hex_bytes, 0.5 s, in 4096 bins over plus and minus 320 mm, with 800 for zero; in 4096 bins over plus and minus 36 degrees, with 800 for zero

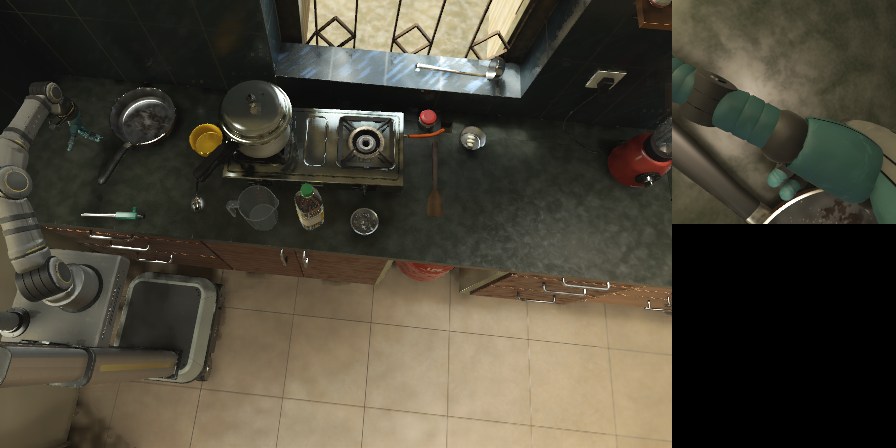R -793 1271 706, 67 71 -24, -66 71 24, 45, tips 100 -2 42, 18 56 105, 3 56 106. Base. Camera 1402, 1 95 30, 100 -1 0

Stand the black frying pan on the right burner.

8038F194E8008008007028008008008008008008008008008007FE800
